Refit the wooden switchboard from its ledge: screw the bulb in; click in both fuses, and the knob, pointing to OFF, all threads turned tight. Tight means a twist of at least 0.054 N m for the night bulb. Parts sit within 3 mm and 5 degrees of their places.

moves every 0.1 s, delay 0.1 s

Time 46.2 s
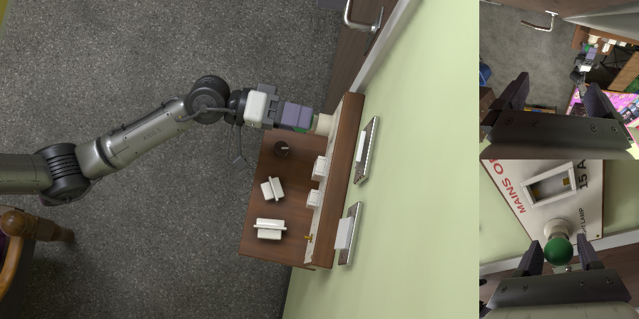C580 R529798321598502479501599511057e412821300 L532723358500600500480500402094e479692418

R487500502
R479503501497499501500
R475506498492497502500
R474512489481493506500e482509460
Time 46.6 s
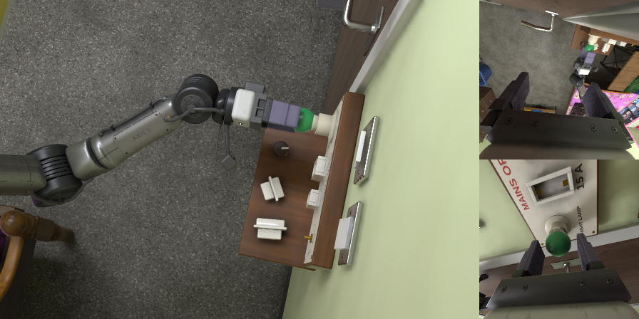C580 R521799322598502481499600506057e405824298 L532723358500600500480500402094e479692418

R475518480469490509503e486505436
R479521475461487509500e492498423
R483522475458484508500e497488419
R486522476457483507500e501478420
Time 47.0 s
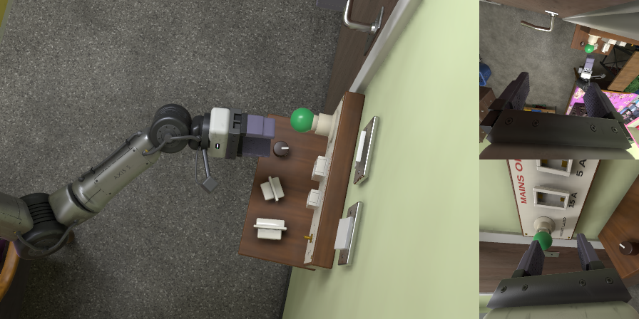C580 R511807312600509497491587452057e401823267 L532723358500600500480500402094e479692418

R488521476457482505500e504470425
R489522476457481502500e504465431
R489524475458480500500e503462438
R490527473460480498500e501463449
